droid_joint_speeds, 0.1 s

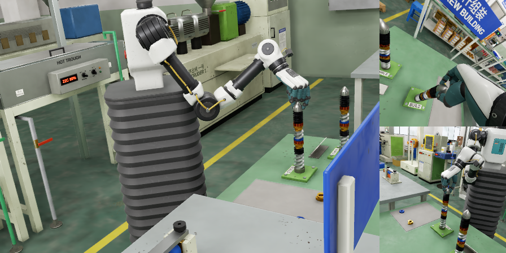R joints 25 -1 105 -29 -101 37, 494 -303 263, 0 0 -100, 64 -77 1, 10, tips 16 29 124, 17 63 125, 6 45 62, -10 43 56, -22 42 51. Torso joints 410. Base. Camera 38 -1714 728, 4 94 -33, 99 -8 -11

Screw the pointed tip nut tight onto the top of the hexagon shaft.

[0.00, -0.02, 0.03, 0.10, 0.07, -0.12, 1.00, 0.000, 0.000, 0.000, 0.000, 0.000, 0.000, 0.000, 0.000, 0.000, 0.000, 0.000, 0.000, 0.000, 0.000, 0.000, 0.000, 0.000, 0.000, 0.00]
